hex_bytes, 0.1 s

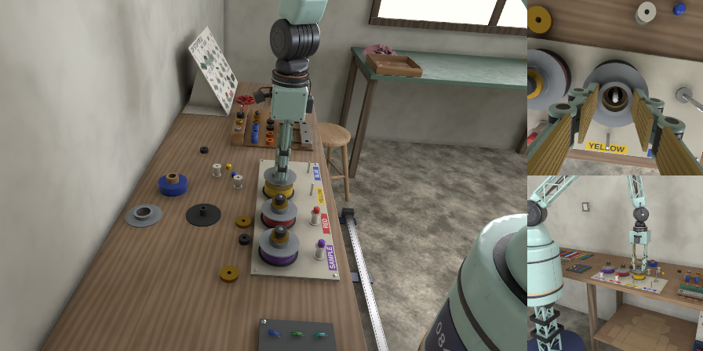R 79 514 833, 0 100 0, 3 0 100, 45. Base. Camera 610, 3 55 84, 100 -6 0

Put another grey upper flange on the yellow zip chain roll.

7FF7FF821800800800C95800800800
